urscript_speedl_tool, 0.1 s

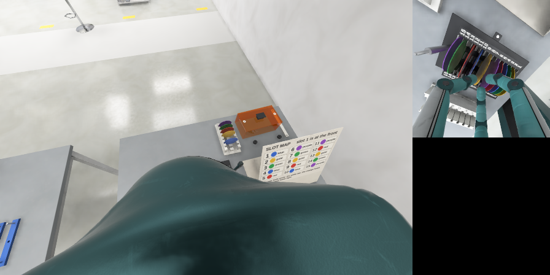R 103 781 131, 0 100 1, 23 1 -97, 20, tips 0 -18 152, 16 9 153, -16 9 153. Base. Camera 1720, 0 89 45, 100 0 0

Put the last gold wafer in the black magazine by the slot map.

speedl(in_tool([0.073, -0.156, -0.052, 0.00, 0.00, 0.00]), a=5)
rq_move(219)
set_thumb([0.000, 0.000, 0.000])
set_index([0.000, 0.000, 0.000])
set_middle([0.000, 0.000, 0.000])
set_base([0.000, 0.000, 0.00])
